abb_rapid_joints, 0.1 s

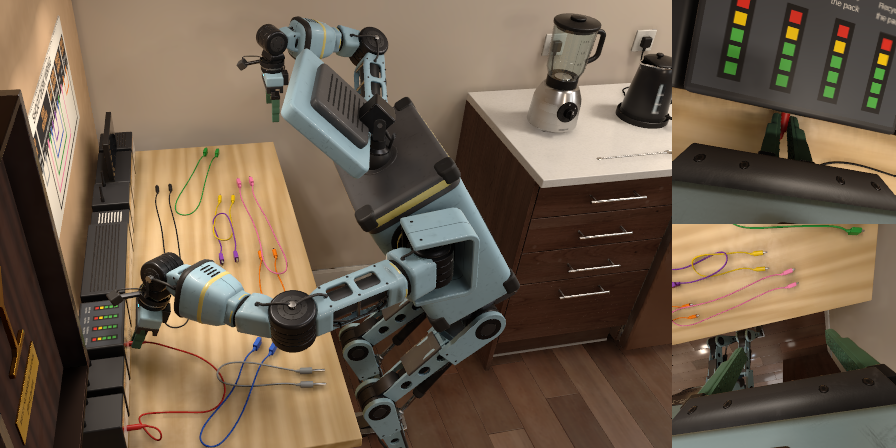R joints 62 122 -9 115 125 -98 17, 313 -475 285, 0 0 -100, 0 -100 0, 110. L joints 115 22 -81 64 66 -77 43, 720 163 49, 37 0 -93, 0 -100 0, 11. Torso joints 335. Base. Camera 568 1291 1184, -21 -78 -59, -97 22 5
T_ROB_R: MoveAbsJ [61.8,121.7,-9.0,114.9,125.3,-98.5,16.7], vmax, fine, tool0;
T_ROB_R: g_MoveTo 110.0;
T_ROB_L: MoveAbsJ [114.6,21.6,-80.6,64.3,66.4,-76.7,43.4], vmax, fine, tool0;
T_ROB_L: g_MoveTo 10.7;
Set_torso [335.1];
Set_base [0.0,0.0,0.0];

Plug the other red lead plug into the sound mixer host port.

T_ROB_R: MoveAbsJ [61.9,121.7,-9.1,114.9,125.3,-98.5,16.7], vmax, fine, tool0;
T_ROB_L: MoveAbsJ [114.7,21.7,-80.8,64.8,66.0,-77.1,43.7], vmax, fine, tool0;
T_ROB_L: g_MoveTo 25.7;
Set_base [0.2,0.0,0.0];
